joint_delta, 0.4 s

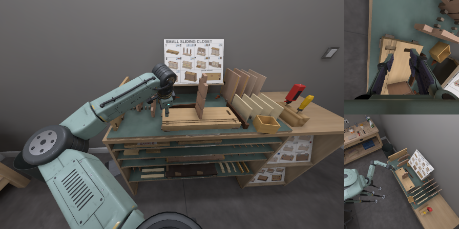R joints -57 100 68 111 -86 -93 20, 758 3 146, 42 1 -91, 87 27 41, 40. Torso joints 615. Base. Camera 243 -5 509, 80 -4 -60, -6 -100 0

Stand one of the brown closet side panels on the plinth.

R436501506558578536647500
